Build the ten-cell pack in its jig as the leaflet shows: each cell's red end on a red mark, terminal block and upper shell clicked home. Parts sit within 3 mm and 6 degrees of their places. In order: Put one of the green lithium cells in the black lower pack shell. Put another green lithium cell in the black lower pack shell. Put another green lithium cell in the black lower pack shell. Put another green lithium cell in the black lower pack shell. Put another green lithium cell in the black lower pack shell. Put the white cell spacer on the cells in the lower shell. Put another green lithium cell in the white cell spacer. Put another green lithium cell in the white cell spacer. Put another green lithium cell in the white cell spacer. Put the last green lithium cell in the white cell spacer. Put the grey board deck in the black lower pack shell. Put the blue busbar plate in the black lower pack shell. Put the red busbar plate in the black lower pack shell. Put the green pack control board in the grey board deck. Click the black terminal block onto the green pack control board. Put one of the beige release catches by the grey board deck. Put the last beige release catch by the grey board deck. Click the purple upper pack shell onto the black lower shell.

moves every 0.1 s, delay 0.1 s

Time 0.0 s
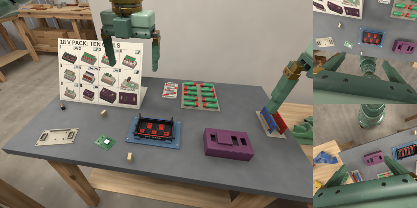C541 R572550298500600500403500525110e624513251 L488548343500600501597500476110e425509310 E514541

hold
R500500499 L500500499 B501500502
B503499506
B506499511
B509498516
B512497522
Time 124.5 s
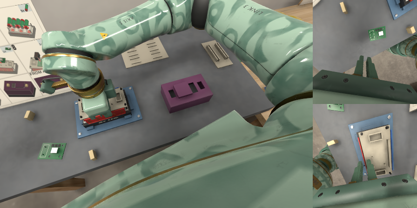C562 R468602296500600500468500595017e529547334 L410592259500600500591500459024e373536196 E471562

R504476502499501500500 L541524524500472500500
R515475507500506500500 L536525520501475500500
R529481514500511499500e529494510 L526523514501482500500
R545489520500517499500 L516523507501490500500
R556496526500521500500 L507521503
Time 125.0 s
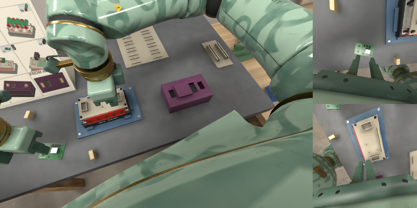C562 R474592300500600500477500597009e536541337 L426603268500600499600500497029e375541219 E471562

R561498528500523500500 L503514501
R562499528500523499500 L501505500500500500500
R562499528500523499500
R563499529500523499500
R561499528500523499500
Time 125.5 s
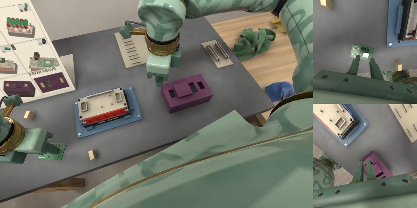C562 R509590316499600500522500597009e575542337 L428610269500600500600500500029e376545221 E471562

R557499526500522499500
R545499521500517499500
R532500514500512499500
R516500508
R505500503500502499500
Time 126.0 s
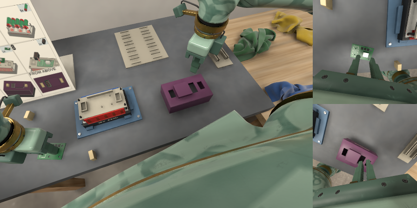C562 R533590328499600500551501586009e605539323 L428610269500600500600500500029e375545221 E471562

hold
hold
L501505502
L501511503
L501514503
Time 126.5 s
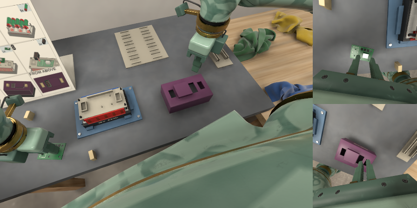C562 R534590328500600500552500585009e606538323 L428611270500600500600500500029e376546221 E471562

L501513501
L500507500
hold
hold
L500500499500500499480
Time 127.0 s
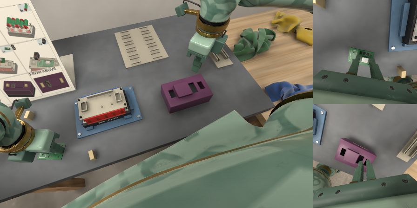C562 R534590328500600500552500585009e606538323 L428616271500600500600500500029e376549222 E471562

hold
hold
hold
L501498500
L501485501
L503471503
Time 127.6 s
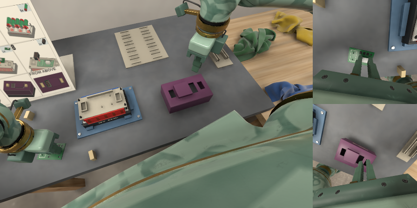C562 R534590328500600500552500585009e606538323 L428615271500600500600500500017e376549221 E471562

L512466511500497500500
L523467522500494500500
L536471535500491501500
L547475544500488500500
L551477548500487500500e539482562
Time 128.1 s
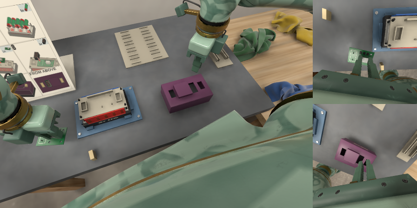C562 R534590328500600500552500585009e606538323 L435600278500600500600500506017e381538237 E471562

L550479547501487500500e543485554
R500499499 L545486542501488500500
L536496533501490499500
L521511519502494499500
L508521508
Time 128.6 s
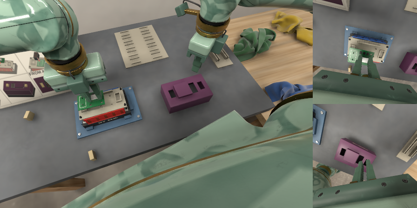C562 R534590328500600500552500585009e605538322 L462591303500600499595501531017e402530264 E471562

L501516501
L500507500
hold
hold
hold
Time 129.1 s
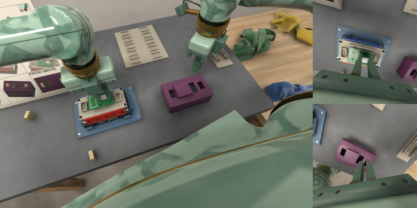C562 R534590328500600500552500585009e606538322 L465597305500600500595500532017e404534266 E471562

hold
L499502499
L499504499
L499504499
L500504499
L500504499
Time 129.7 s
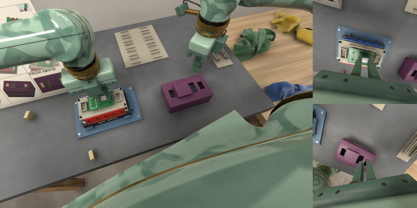C562 R534590328500600500552500585009e606538322 L464598305500600501595500532017e404535266 E471562

L500504499
hold
hold
hold
L500500500499500500517
